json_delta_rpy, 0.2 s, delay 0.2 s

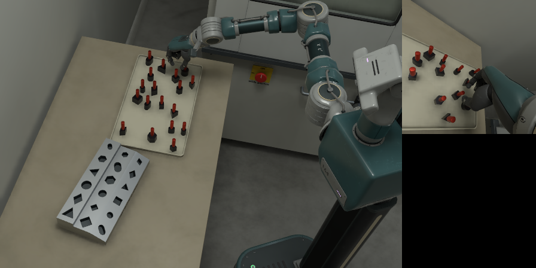R 306 -673 889, 0 0 -100, 71 -71 0, 11, tips 15 28 124, 15 65 125, 6 44 74, -10 40 66, -21 39 59. Base. Camera 803 566 2213, -28 -55 -79, -94 34 10

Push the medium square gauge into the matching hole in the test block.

{"arm": {"position": {"x": 0.3, "y": 0.1, "z": -13.1}}}
